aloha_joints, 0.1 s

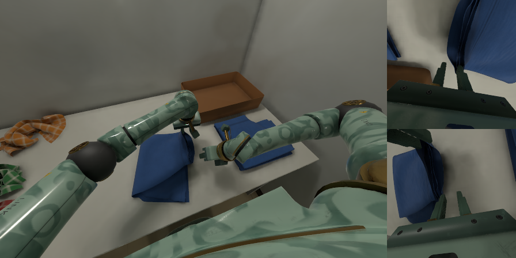R joints 66 61 -99 138 42 -68 119, 364 -161 48, 43 32 -84, -3 -93 -37, 26. L joints 72 -13 -78 60 80 -102 -87, 510 -126 62, 22 -5 -97, 15 99 -2, 26. Torso joints 320. Base. Head -20 52. Camera 144 -26 549, 58 -21 -78, -34 -94 0
[1.248, -0.221, -1.362, 1.044, 1.392, -1.775, -1.526, 0.24, 1.145, 1.061, -1.735, 2.412, 0.730, -1.184, 2.073, 0.24, 0.320, 0.000, 0.000, 0.000, -0.352, 0.900]

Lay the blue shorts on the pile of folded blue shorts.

[1.277, -0.180, -1.337, 1.121, 1.460, -1.857, -1.479, 0.24, 1.192, 1.092, -1.725, 2.452, 0.832, -1.250, 2.081, 0.24, 0.320, 0.000, 0.000, 0.000, -0.352, 0.900]
